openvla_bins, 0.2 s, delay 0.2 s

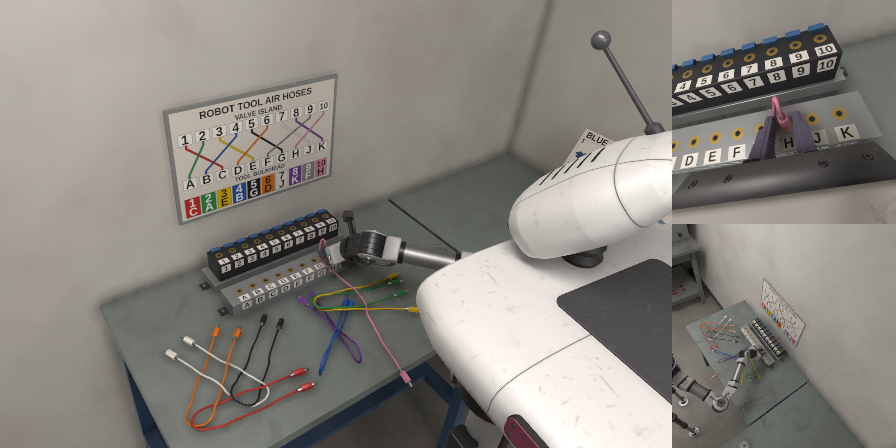R -24 76 1505, -50 10 86, 81 -31 50, 24. Base. Camera 1025, 6 -80 -60

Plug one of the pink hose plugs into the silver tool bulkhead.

139 121 105 121 131 123 56 128 128 128
